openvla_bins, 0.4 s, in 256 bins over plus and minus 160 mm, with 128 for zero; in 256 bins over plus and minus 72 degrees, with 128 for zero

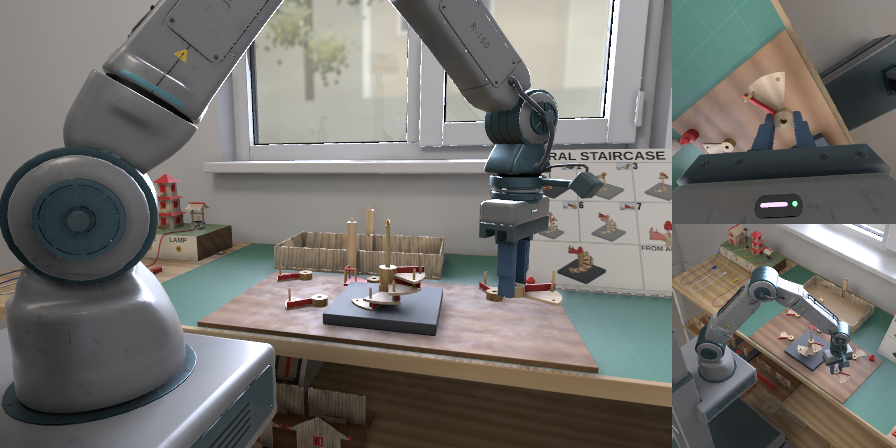R 244 85 605, 2 98 17, -72 13 -68, 25. Base. Camera 272, -1 -99 -17

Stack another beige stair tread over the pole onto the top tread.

83 76 153 127 101 124 32 128 128 128
